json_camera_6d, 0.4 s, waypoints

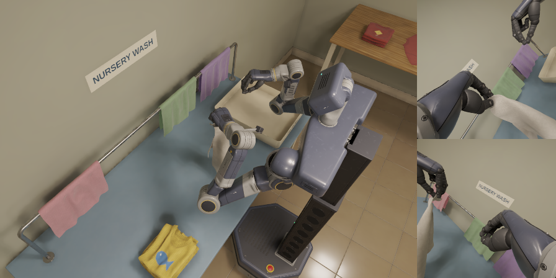R 169 -223 1388, -56 59 58, -83 -45 -34, 0, tips 15 41 124, 23 50 125, 6 50 125, -10 41 60, -21 41 55. L 35 -76 1268, -36 16 92, 23 97 -8, 0, tips 15 -35 125, 24 -49 125, 8 -49 126, -10 -43 56, -22 -42 51. Base. Camera 2218, 3 -61 -79
{"right": {"position": [0.169, -0.223, 1.388], "rotation": [-0.058, 0.670, -0.740, -0.826, -0.448, -0.341], "gripper": 0.000, "thumb": [0.015, 0.041, 0.124], "index": [0.023, 0.050, 0.125], "middle": [0.006, 0.050, 0.125], "ring": [-0.010, 0.041, 0.060], "little": [-0.021, 0.041, 0.055]}, "left": {"position": [0.035, -0.076, 1.268], "rotation": [0.903, -0.183, 0.388, 0.232, 0.969, -0.081], "gripper": 0.000, "thumb": [0.015, -0.035, 0.125], "index": [0.024, -0.049, 0.125], "middle": [0.008, -0.049, 0.126], "ring": [-0.010, -0.043, 0.056], "little": [-0.022, -0.042, 0.051]}, "base": [0.000, 0.000, 0.000]}

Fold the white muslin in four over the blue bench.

{"right": {"position": [0.167, -0.222, 1.388], "rotation": [-0.056, 0.669, -0.741, -0.827, -0.447, -0.341], "gripper": 0.000, "thumb": [0.015, 0.045, 0.123], "index": [0.023, 0.049, 0.124], "middle": [0.006, 0.048, 0.124], "ring": [-0.010, 0.042, 0.060], "little": [-0.021, 0.041, 0.055]}, "left": {"position": [0.034, -0.075, 1.268], "rotation": [0.904, -0.184, 0.386, 0.231, 0.970, -0.079], "gripper": 0.000, "thumb": [0.017, -0.058, 0.117], "index": [0.021, -0.039, 0.121], "middle": [0.005, -0.038, 0.120], "ring": [-0.010, -0.043, 0.056], "little": [-0.022, -0.042, 0.051]}, "base": [0.000, 0.000, 0.000]}
